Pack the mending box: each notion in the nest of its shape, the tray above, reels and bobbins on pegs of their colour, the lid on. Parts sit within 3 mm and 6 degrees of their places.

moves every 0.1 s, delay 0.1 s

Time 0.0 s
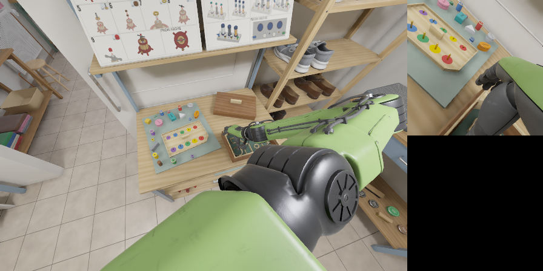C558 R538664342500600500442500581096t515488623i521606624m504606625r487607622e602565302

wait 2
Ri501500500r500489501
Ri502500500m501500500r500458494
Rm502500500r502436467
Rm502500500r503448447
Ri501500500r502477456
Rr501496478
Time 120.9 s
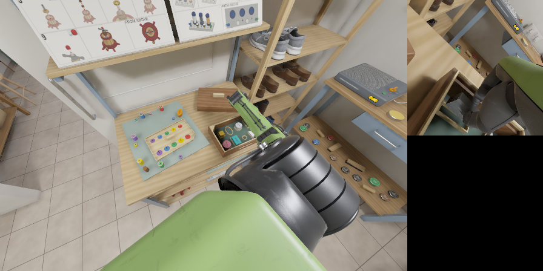C558 R570669383512598483591496542002t518535624i517559625m507545562r490543556e563611310

R500506500
R500505500
R500505500500500501500
R500505500
R500505501
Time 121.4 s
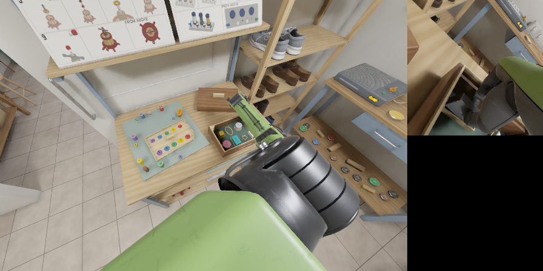C558 R570673383510598484591497542002t516535624i516559625m507545562r490543556e562612310

R500504500
hold
hold
hold
Rt501507498i501492497
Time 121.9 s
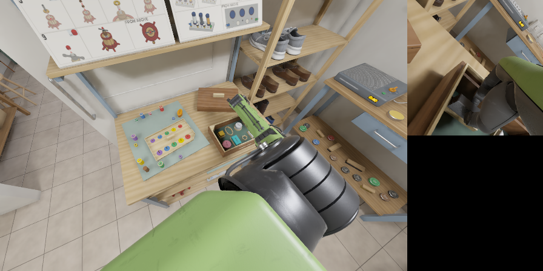C558 R570674383510598484591498542002t517535624i517559625m507545562r490543556e561612310

Rt500502499i500497499
Rt500499500i500501500
Rt500498500i500502500
Rt500497500i500503500
R500500500
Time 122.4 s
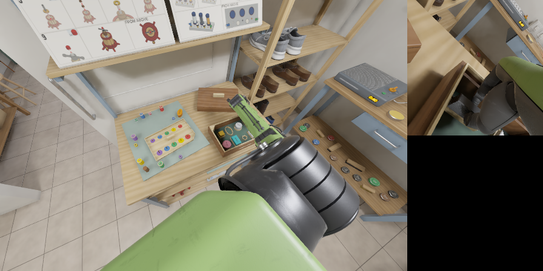C558 R570674383510598484591498542004t516534624i516561625m507545562r490543556e561612309

hold
hold
R500499500i499503500
R500494500500500499500
R500488500
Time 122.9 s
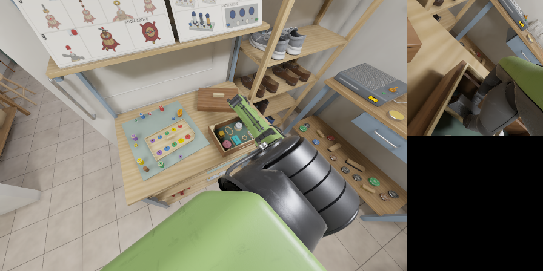C558 R570674383510598484591498542007t516531624i516562625m507545562r490543556e561612309

R500481501500500498500i500502501
R500477500500501497500t500499500i500500501m500499504r500498504
R500477500499503498500t499499500m500499506r500499505
R499480500499505498500m499500507r500499505
R499487500500504499500t499499500m499500506r500499506
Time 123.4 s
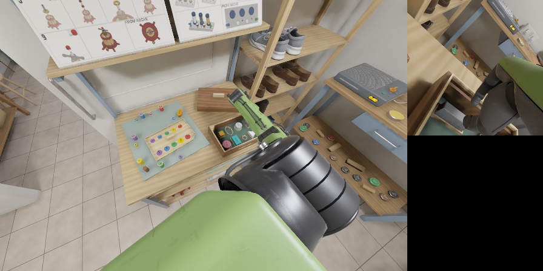C558 R570664383513598483592494539008t516531624i516564626m507544567r490542560e564610310

R500495500m500500505
Rm500499504r500499504
Rm500500502
Rm500500502
hold
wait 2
